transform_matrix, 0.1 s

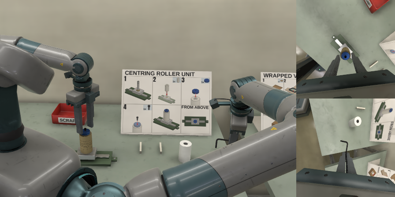R 706 -314 1000, 36 11 -93, 88 28 37, 4. L 533 212 973, 1 2 -100, 100 -6 1, 48. Base. Camera -300 -517 1625, 79 43 -43, 49 -87 3
right matrix: -0.302 0.884 0.358 0.706 0.953 0.280 0.112 -0.314 -0.002 0.375 -0.927 1.000; gripper: 0.004
left matrix: 0.061 0.998 0.014 0.533 0.998 -0.062 0.021 0.212 0.022 0.013 -1.000 0.973; gripper: 0.048
base: 0.000 0.000 0.000

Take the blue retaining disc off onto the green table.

right gripper: 0.000
left matrix: 0.403 0.911 0.089 0.533 0.909 -0.409 0.077 0.212 0.106 0.050 -0.993 0.970
